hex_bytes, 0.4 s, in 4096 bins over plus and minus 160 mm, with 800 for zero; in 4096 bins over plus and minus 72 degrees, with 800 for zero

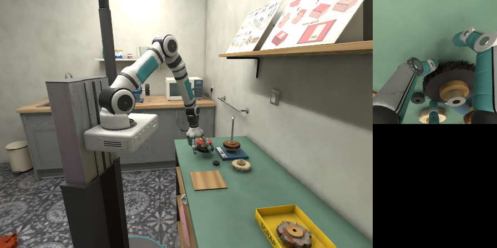R 63 539 1192, 11 99 1, 99 -11 9, 113, tips 0 -5 146, 51 -16 147, 57 74 144, -58 75 143, -51 -16 146. Base. Camera 1413, 0 30 95, 100 0 0

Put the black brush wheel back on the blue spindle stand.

786A3A4088018435D060A800800800800800800800800800800800800800800800800800800
